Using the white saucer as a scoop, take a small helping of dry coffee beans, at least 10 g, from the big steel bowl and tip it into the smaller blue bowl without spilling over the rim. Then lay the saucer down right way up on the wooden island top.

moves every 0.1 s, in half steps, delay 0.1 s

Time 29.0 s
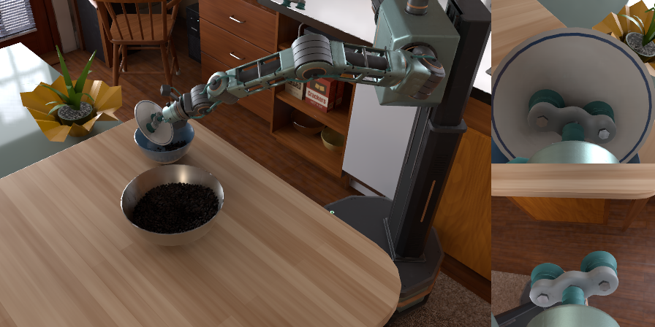C540 R540672647474580447412503547040e584630742 L434730573416553513515499599000e544664549

hold
hold
hold
hold
hold
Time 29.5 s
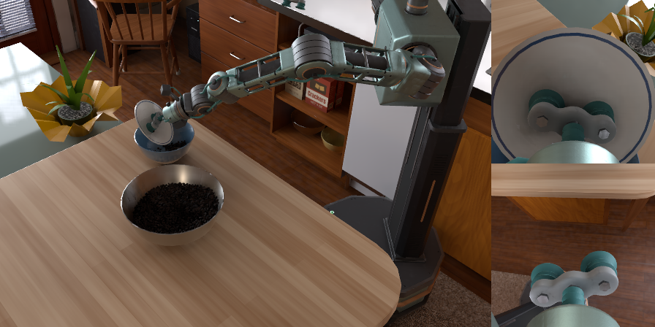C540 R540672647474580447412503547040e584630742 L434730573416553513515500599000e544664549

hold
hold
hold
hold
hold
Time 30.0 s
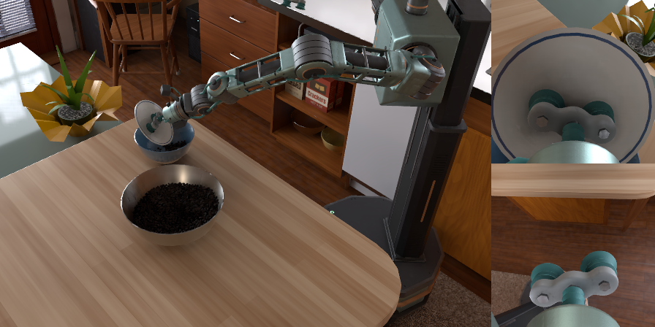C540 R540672647474580447412503547040e584630742 L434730573416553513515499599000e544664549

hold
hold
hold
hold
hold
